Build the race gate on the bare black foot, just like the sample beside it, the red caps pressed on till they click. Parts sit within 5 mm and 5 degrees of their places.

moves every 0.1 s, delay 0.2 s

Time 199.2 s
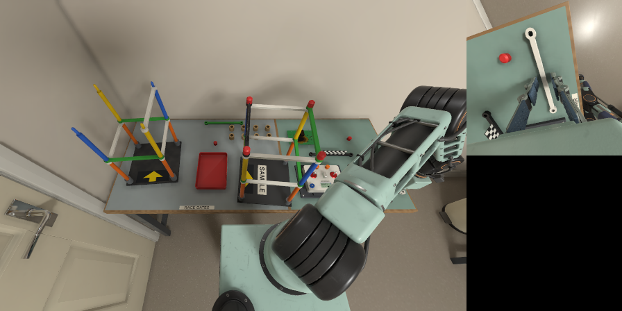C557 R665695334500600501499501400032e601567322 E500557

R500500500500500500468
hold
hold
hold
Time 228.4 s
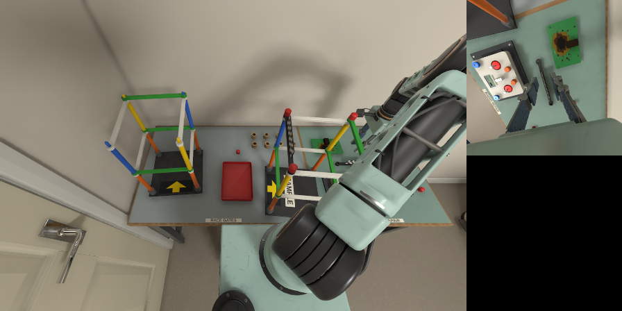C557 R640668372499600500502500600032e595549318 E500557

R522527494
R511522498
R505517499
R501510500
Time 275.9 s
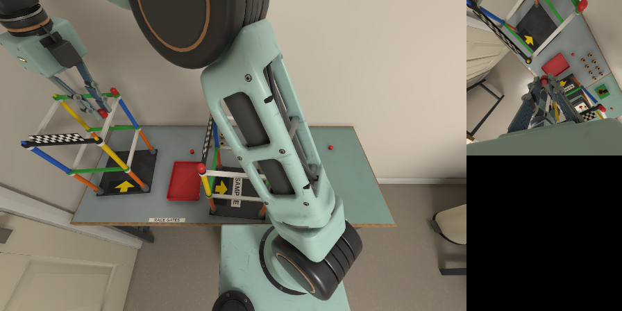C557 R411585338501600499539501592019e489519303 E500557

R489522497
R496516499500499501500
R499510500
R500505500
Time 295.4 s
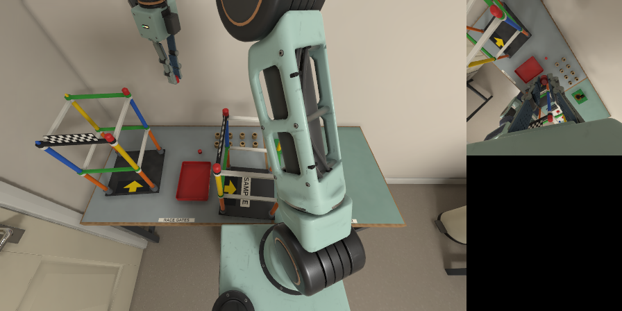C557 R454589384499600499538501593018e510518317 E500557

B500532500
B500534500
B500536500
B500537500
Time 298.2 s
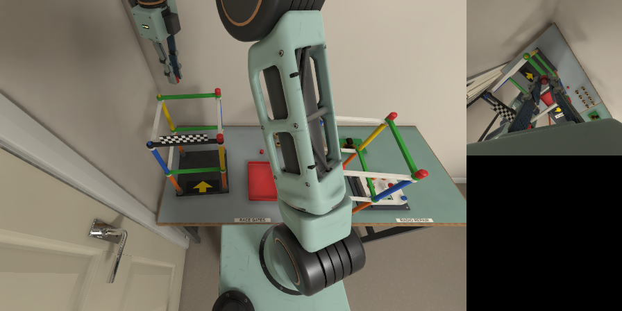C557 R454589384499600499538501593018e510518317 E500557

R482493494
R469496492
R462503493
R469514496
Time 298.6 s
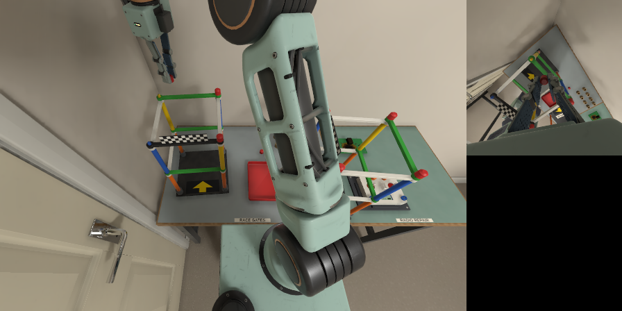C557 R447587382499600499538501593018e506520317 E500557

R481521500
R493520501
R498515500
R500509500
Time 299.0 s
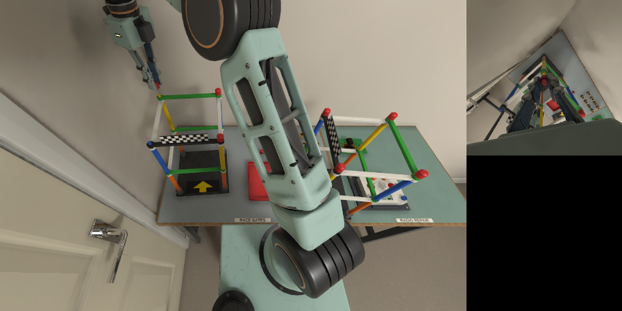C557 R437595381500600499538501593018e500525319 E500557

R500504500
R500502500
R500501500
hold
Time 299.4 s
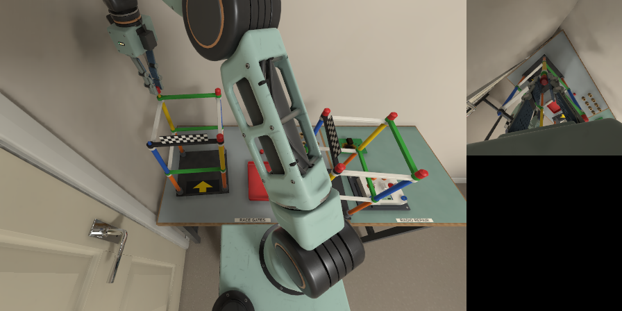C557 R437597381500600499538501593018e500525320 E500557

hold
R499501501
R499503501
R499505501
R499505501
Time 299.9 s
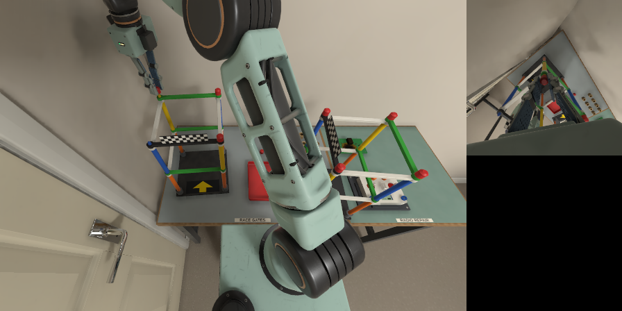C557 R437598381500600499538501593018e500526320 E500557

R500505500
R500505500
R500505500
R500505500
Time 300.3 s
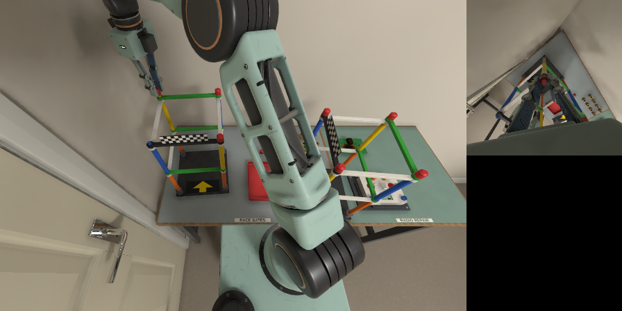C557 R437600381500600499538501593018e500526320 E500557

R500504500
hold
R500501500
hold
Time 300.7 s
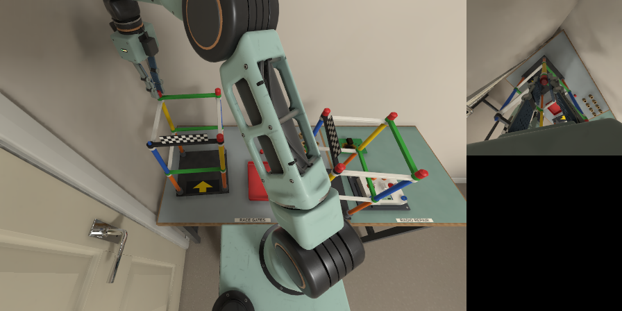C557 R437601381499600499538501593018e500526320 E500557

hold
R500501500500500500510
R500501500500500500508
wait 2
R500497500
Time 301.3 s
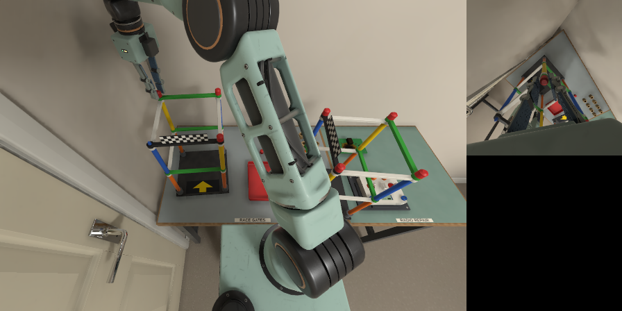C557 R437602381500600499538501593027e500526320 E500557

R500492500
R500489499
R501489499
R501493499
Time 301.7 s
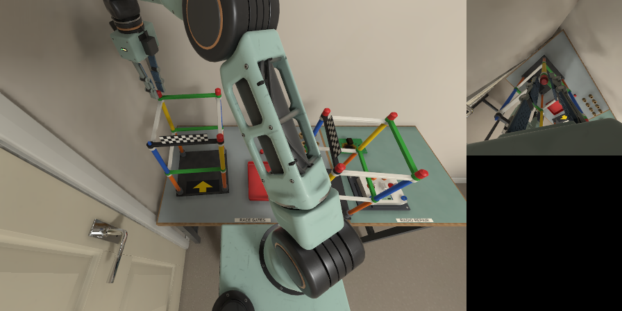C557 R437599381499600499538501593027e500526320 E500557

hold
hold
hold
R500500500500500500473
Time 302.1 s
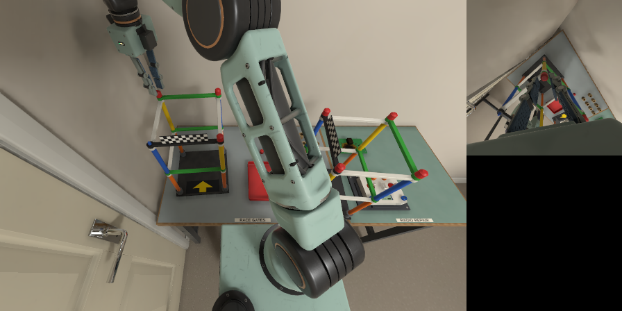C557 R437597381499600499538501593027e500525320 E500557

hold
hold
hold
hold
R500503500
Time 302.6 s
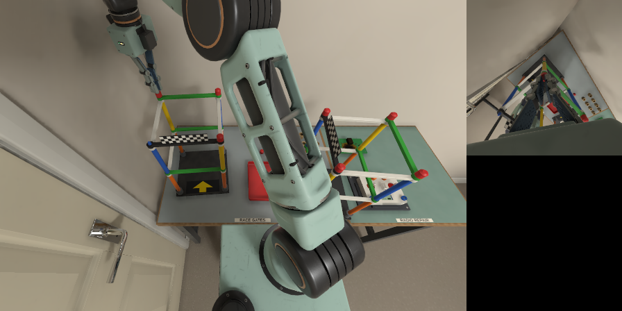C557 R437597381499600499538501593000e500525320 E500557

R500506500
R500507500
R500507500
R500509500
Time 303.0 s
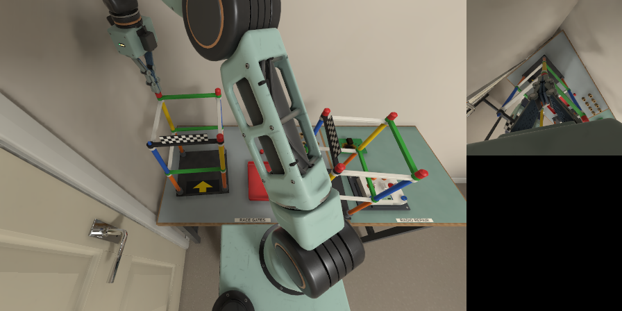C557 R437598381499600500538501593000e500525320 E500557

R500512500
R500514500
R500516500
R500517501
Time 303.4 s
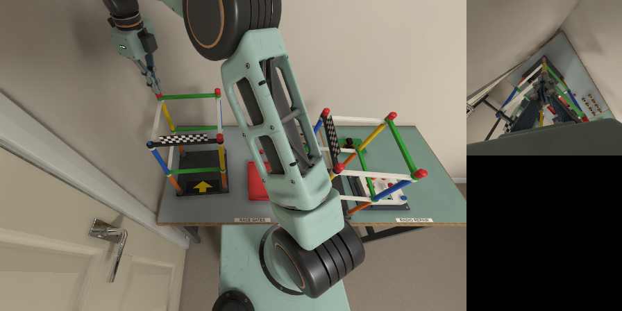C557 R437599381499600500538500593000e500525320 E500557

R500518501
R500519500
hold
hold
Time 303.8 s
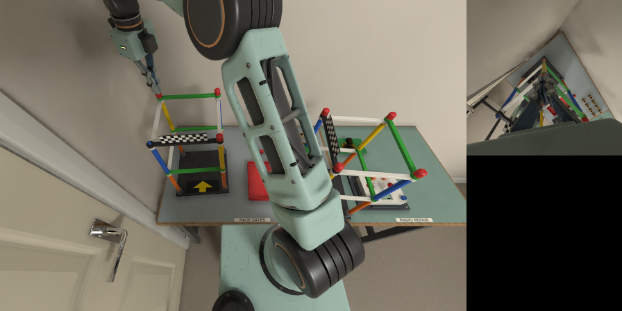C557 R437599382498600501538500593000e500525320 E500557

hold
R500504501
R500490501
R499487501
hold
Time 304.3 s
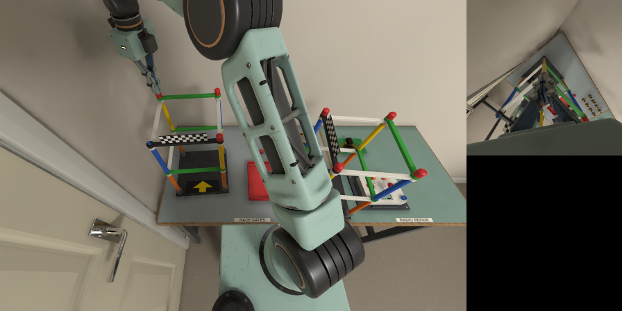C557 R437598381499600500538501593000e500525320 E500557

hold
hold
hold
hold
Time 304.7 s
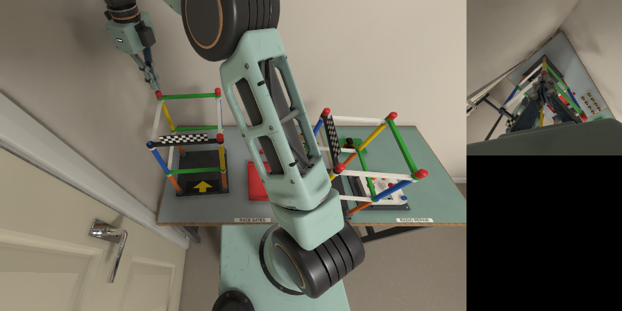C557 R437595381499600499538501593000e500525319 E500557

R506492503500500500540
R514486507
R528488514
R540496520
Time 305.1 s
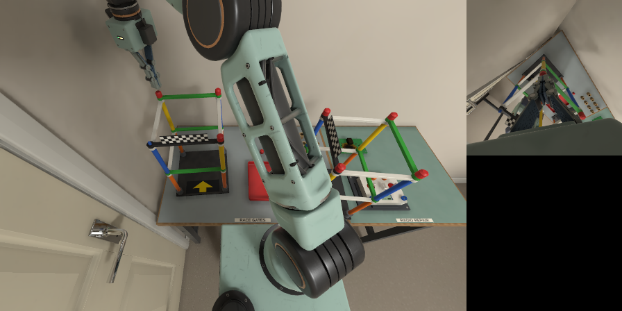C557 R440592382499600499538501593005e501524320 E500557

R545508523
R544517523
R540524522
R538529522
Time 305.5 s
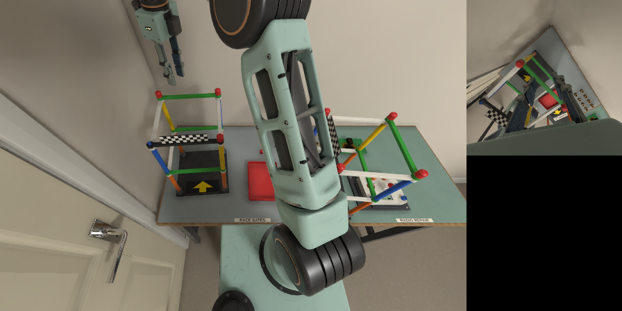C557 R458595392499600499538501593040e510522322 E500557

R536534519
R536536516
R536537513
R536538511
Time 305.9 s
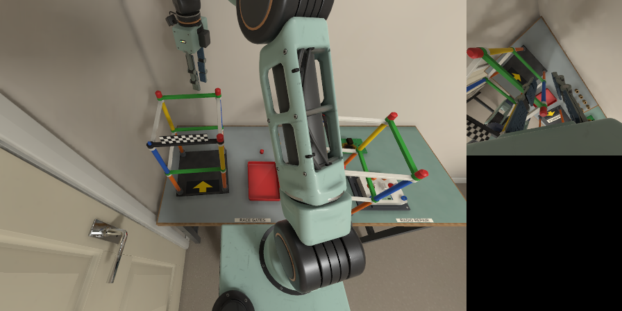C557 R474609400499600499538501593040e518524326 E500557

R536538507
R536537502
R537537498500500499500
R537537495
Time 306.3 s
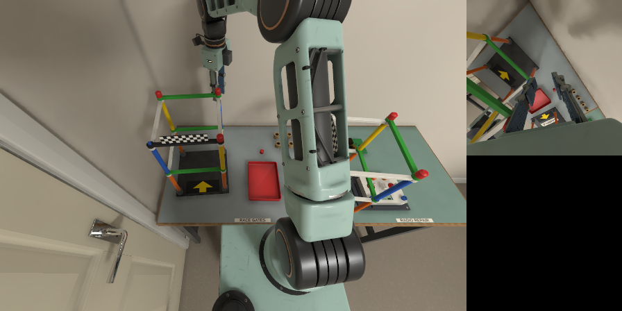C557 R490625403499600499538501593040e525525329 E500557

R538536492
R538535490500500500500
R537534487
R537535485
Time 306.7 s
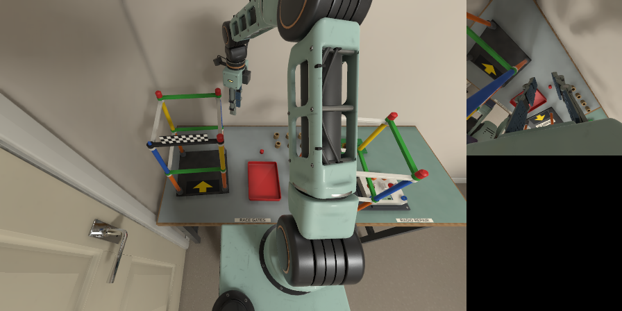C557 R506641401500600499538501593040e532526330 E500557

R536535485
R535536484
R533538484
R532540483
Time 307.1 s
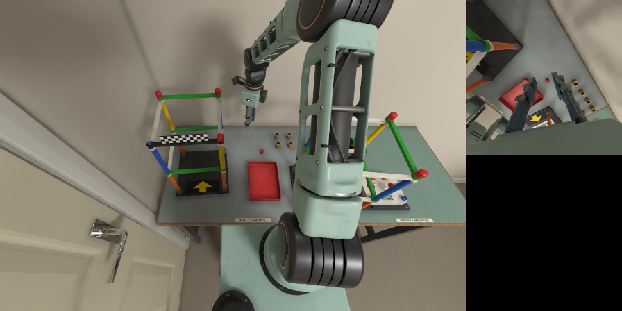C557 R522657394500600499538501593040e539528332 E500557

R529542485
R524542487
R516539490
R510534494499500499500
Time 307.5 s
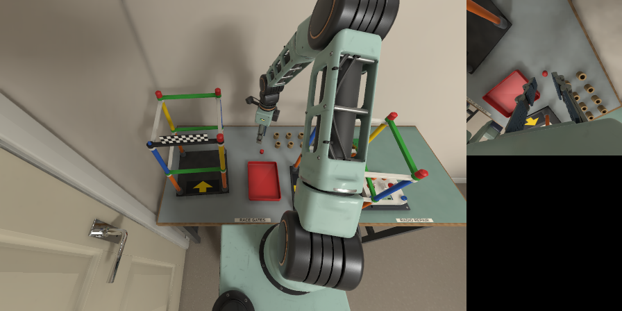C557 R534675387500600499538501592040e545535336 E500557

R505525497
R502517499
R501510500501500500500
R500505500
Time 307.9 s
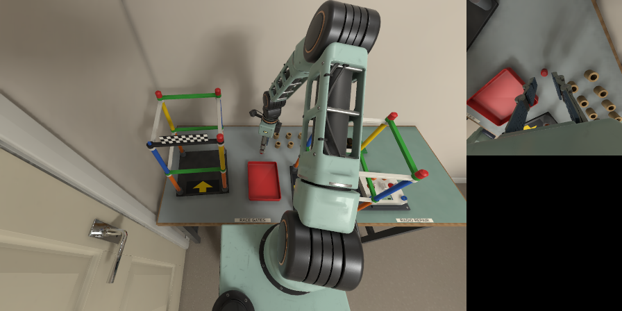C557 R537687386500600498538502592040e546542341 E500557

hold
hold
R500500500
hold
hold
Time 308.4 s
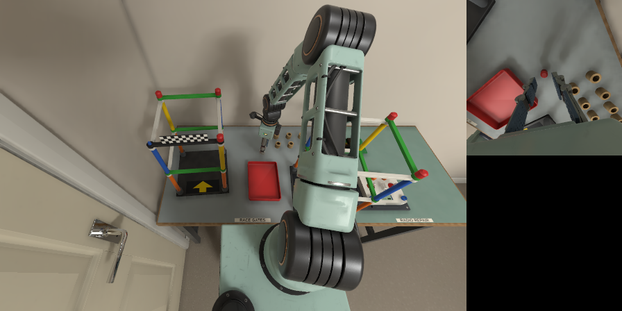C557 R537688386500600499538501593040e546543341 E500557

R499502501
R498504501
R498505501
R498505501
R498506501
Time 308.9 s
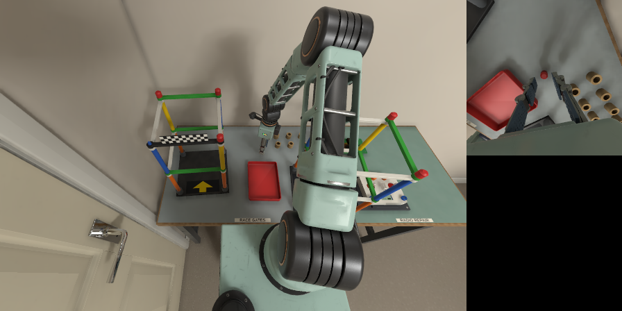C557 R537690386500600499538501592040e545544342 E500557

R499506501
R499506501
R500505500
R500506500
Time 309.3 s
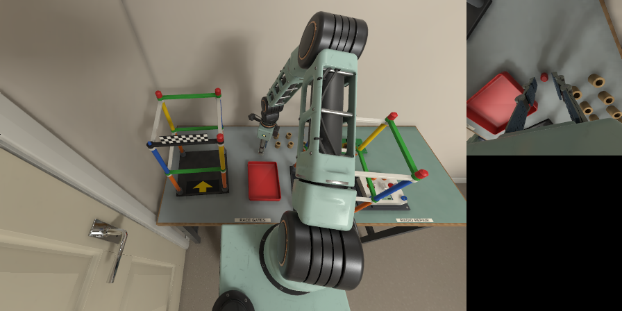C557 R536692386500600499538501592040e545547343 E500557

R500506500
R500506500
R500504500
hold
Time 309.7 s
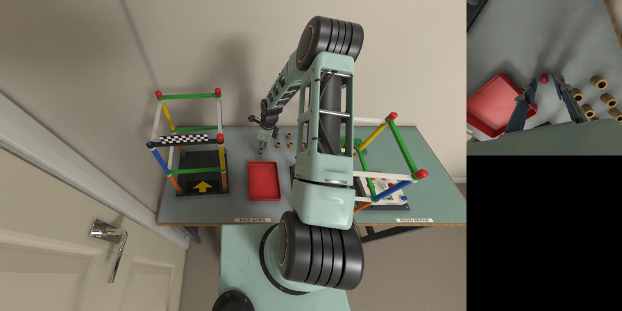C557 R536695386500600499538501592040e545549344 E500557

hold
R500500500500500500474
hold
hold
hold
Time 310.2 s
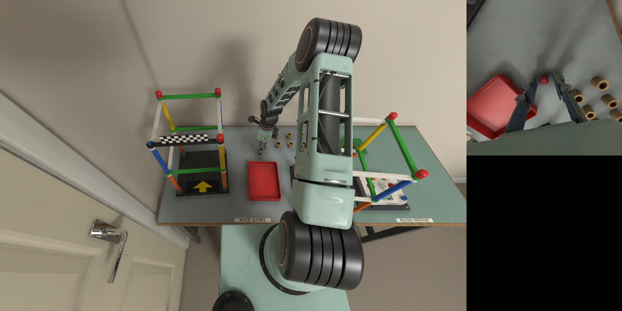C557 R536695387500600499538501592032e545549345 E500557

hold
hold
R500500500500500500494
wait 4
R500489500
R499477499
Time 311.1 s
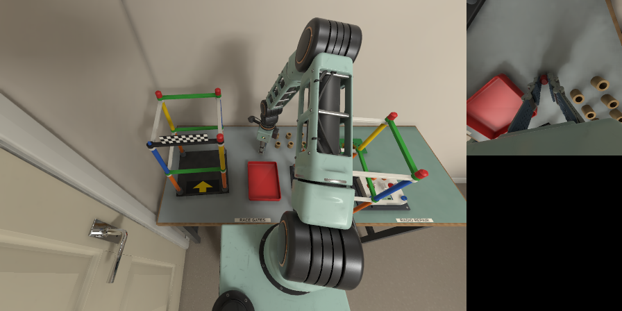C557 R536695386500600499538501592019e545549345 E500557

R497464498
R494455497
R490449495
R487448492
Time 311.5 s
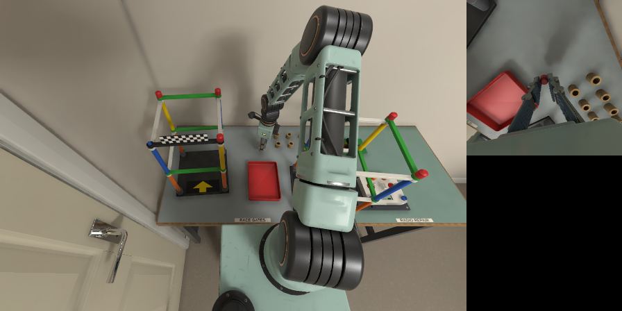C557 R535684386500600499538500593019e545538338 E500557

R484449491
R482450491
R481451490
R480452490
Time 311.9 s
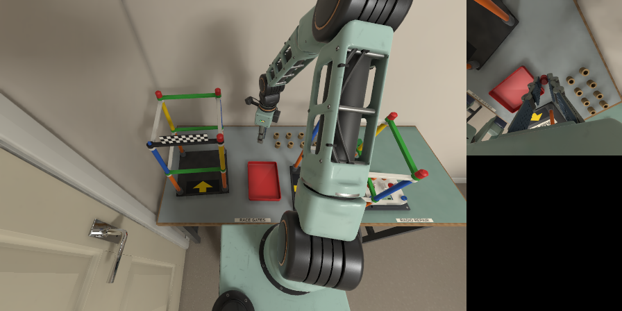C557 R529661383500600500538500593019e542522326 E500557

R479452490
R478452490
R477454489
R475454490
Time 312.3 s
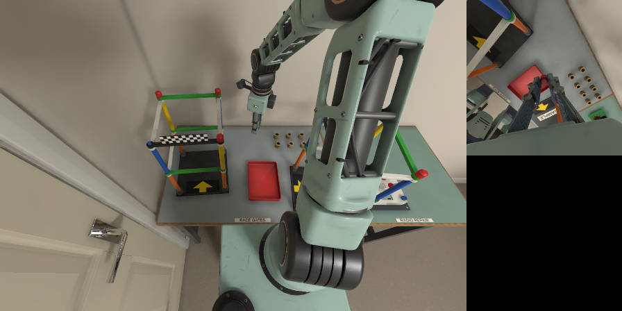C557 R520639378500600499538500593019e538511312 E500557

R473455491
R472455491
R470456491
R468458490
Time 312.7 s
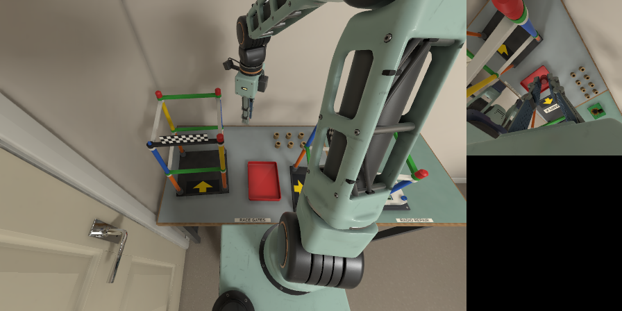C557 R509619373500600499538501593019e534505301 E500557

R465462489
R463465488
R460470485500500501500
R457474481
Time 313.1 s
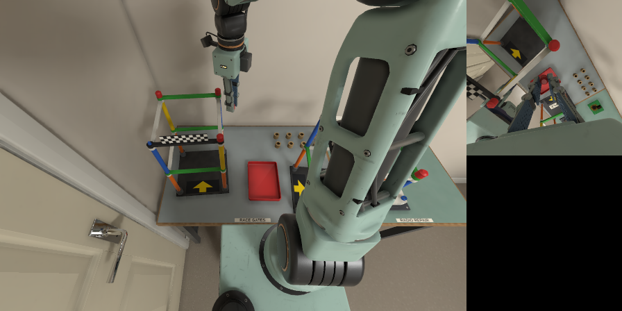C557 R495601369501600499538501593019e530502294 E500557

R457479476
R456483473
R457487471
R457489470
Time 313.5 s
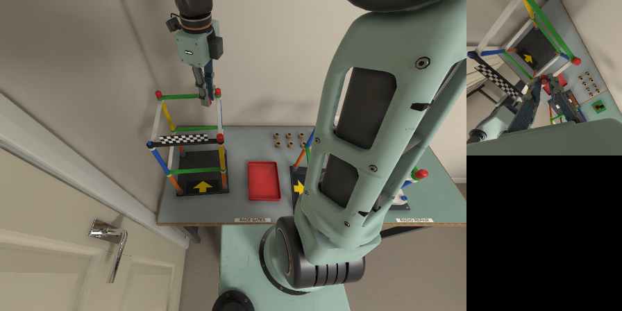C557 R477590359500600499538501593019e526501290 E500557

R458493468
R458497467
R459502466
R462507467
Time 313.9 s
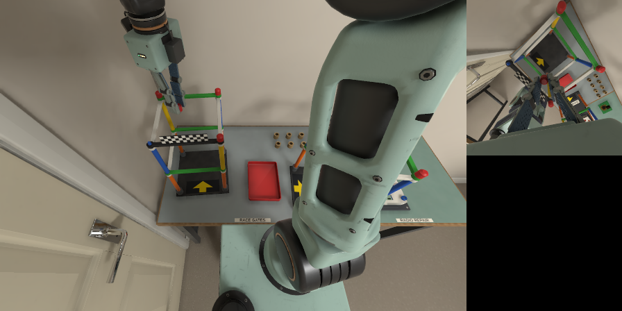C557 R458586346500600499538501593019e522501289 E500557

R470515473
R479520482
R489519491
R496515497
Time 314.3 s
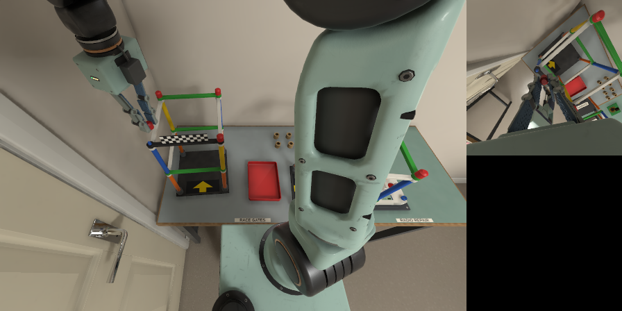C557 R443591333501600499537501593019e517502290 E500557

R500510500
R501506501
R500503501
R500502500
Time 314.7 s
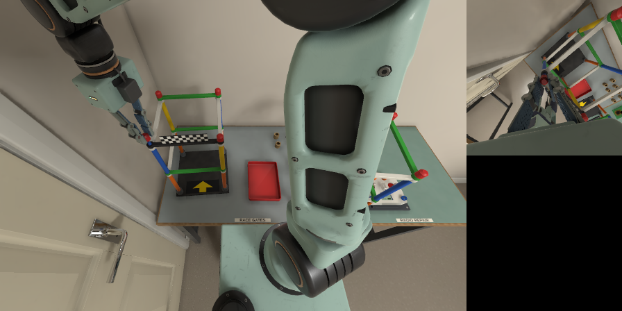C557 R441597331500600499538501593019e516503291 E500557

hold
hold
hold
R500501500
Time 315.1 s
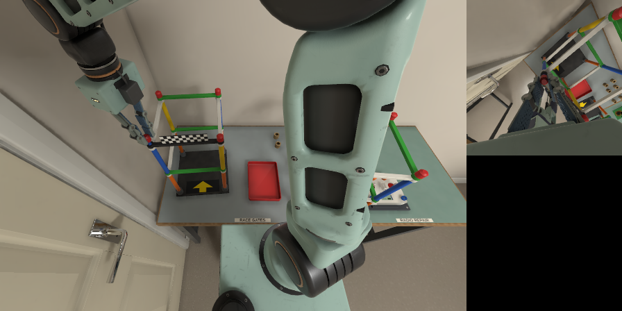C557 R441597331500600499538501593019e516503291 E500557

R499503501
R499505501
R499505501
R500504500
R500504500
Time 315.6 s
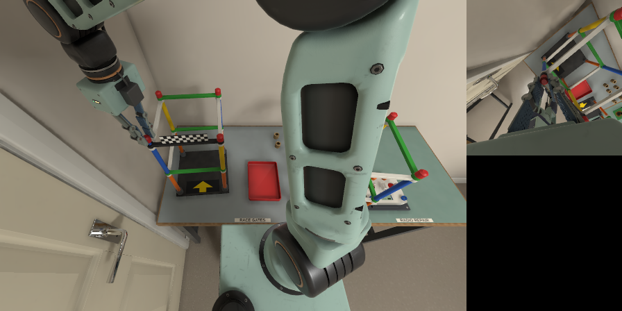C557 R441599331500600499538501593019e515504292 E500557

R500505500
R500505500
R500503500
hold
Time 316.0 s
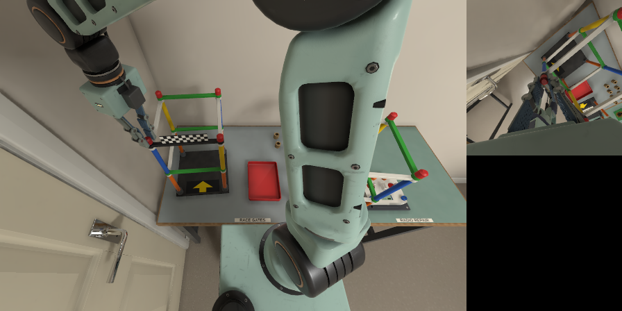C557 R441601331500600499538501593019e515504293 E500557

hold
R500500500500500500510
R500500500500500500508
hold
hold
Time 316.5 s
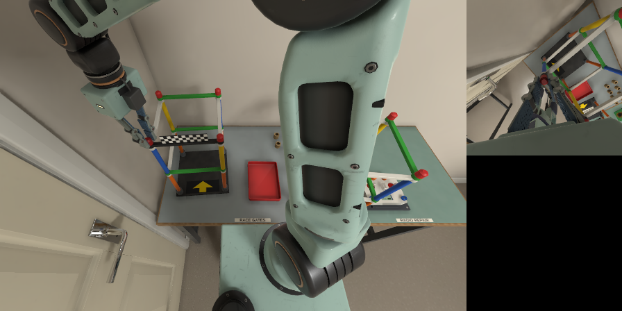C557 R441601331500600499538501593021e515504293 E500557

hold
R500496500
R500491500
R500489500
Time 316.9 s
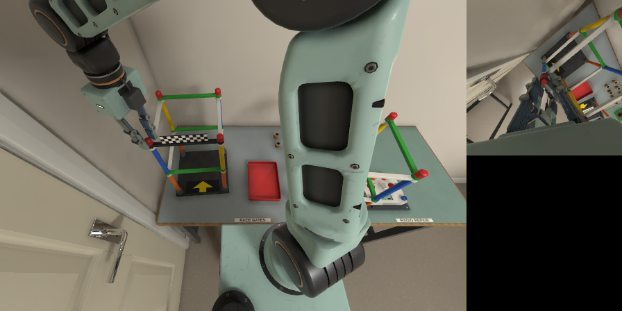C557 R441601331500600499538501593027e515504293 E500557

R500491500
R501495499
hold
R500500500
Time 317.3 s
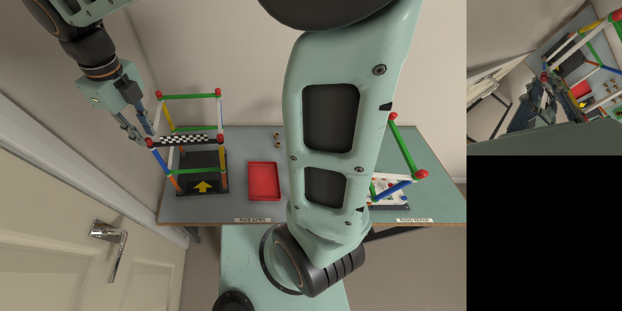C557 R441597331500600499538501593027e516503291 E500557

hold
R500500500500500500473
R500500500
hold
hold
